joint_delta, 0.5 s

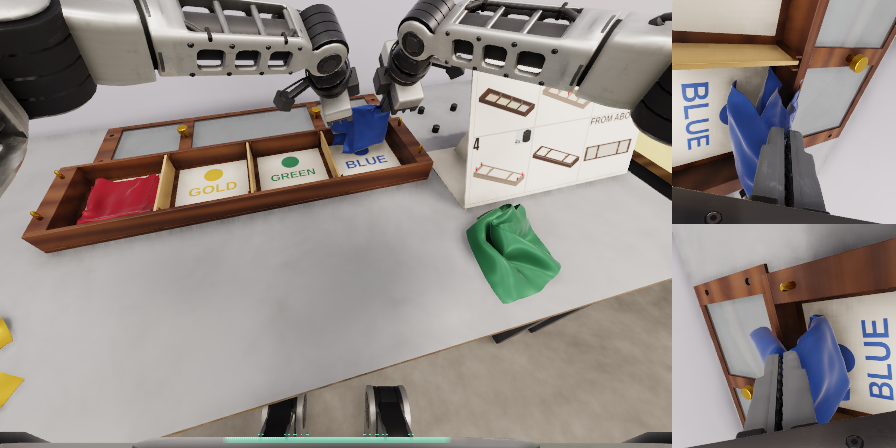R joints 93 22 -97 68 71 -59 -50, 665 -108 123, 57 8 -82, -79 -22 -57, 2. L joints 99 9 -107 69 72 -55 -9, 638 -5 121, 60 -12 -79, 80 22 57, 3. Torso joints 327. Base. Head 0 52. Camera 115 0 413, 61 0 -79, 0 -100 0

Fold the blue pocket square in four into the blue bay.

R487541493579504465527499 L484514504565500481549499 B500500500
